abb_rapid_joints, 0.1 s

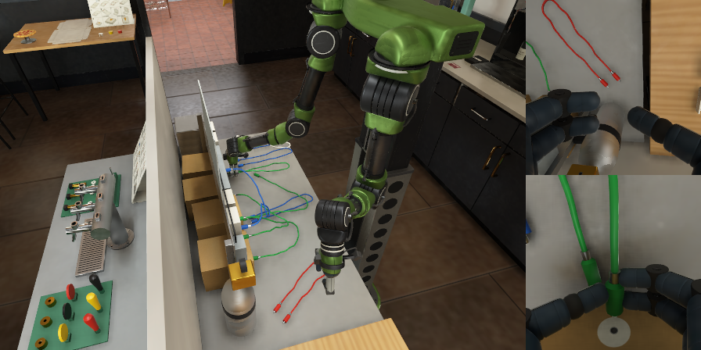R joints 27 6 61 -44 -52 -94, 429 -460 36, 5 0 -100, -2 100 0, 8, tips 0 -12 126, 12 12 129, -12 13 130. L joints 40 -11 135 -17 -99 -147, 301 425 353, 0 -18 -98, 19 97 -18, 23, tips 0 21 130, 12 -19 130, -12 -19 131. Torso joints 816. Base. Camera 590 912 1229, -17 -73 -66, -97 25 -2
T_ROB_R: MoveAbsJ [26.9,5.8,61.1,-43.7,-52.3,-93.5], vmax, fine, tool0;
T_ROB_R: g_MoveTo 7.5;
T_ROB_R: Set_thumb [0.0,-12.0,126.1];
T_ROB_R: Set_index [11.5,12.1,129.1];
T_ROB_R: Set_middle [-11.5,13.1,130.0];
T_ROB_L: MoveAbsJ [40.5,-10.6,135.1,-17.0,-99.0,-147.2], vmax, fine, tool0;
T_ROB_L: g_MoveTo 22.7;
T_ROB_L: Set_thumb [0.0,20.7,129.7];
T_ROB_L: Set_index [11.5,-19.4,130.2];
T_ROB_L: Set_middle [-11.5,-18.9,130.7];
Set_torso [816.1];
Set_base [0.0,0.0,0.0];

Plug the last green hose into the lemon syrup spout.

T_ROB_R: MoveAbsJ [26.7,6.2,60.4,-43.8,-52.3,-93.3], vmax, fine, tool0;
T_ROB_R: g_MoveTo 0.0;
T_ROB_R: Set_thumb [0.0,3.7,115.1];
T_ROB_R: Set_index [11.5,-0.5,122.0];
T_ROB_R: Set_middle [-11.5,-1.6,121.4];
T_ROB_L: Set_thumb [0.0,20.7,129.8];
T_ROB_L: Set_index [11.5,-19.3,130.3];
T_ROB_L: Set_middle [-11.5,-19.0,130.7];
